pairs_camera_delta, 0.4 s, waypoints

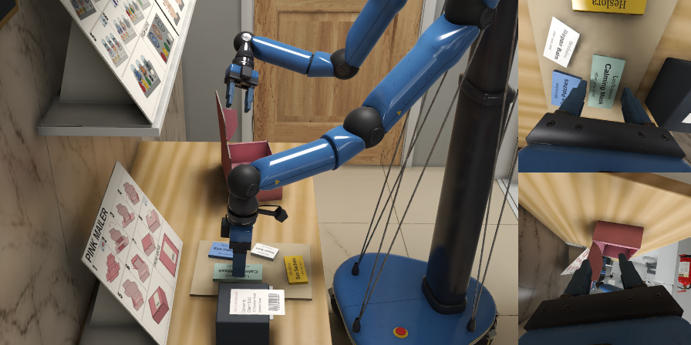R -63 -205 2043, -9 92 -39, 91 23 35, 50. L -45 208 1566, -6 84 54, -4 53 -84, 63. Base. Camera 1061, 1 -85 -53

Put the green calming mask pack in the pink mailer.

R: position x=+0 y=+0 z=+0 | L: position x=-3 y=+23 z=+15 rotation rx=-0.2 ry=-0.2 rz=-0.7 | base forward=+0 left=+0 turn_left=+0.0
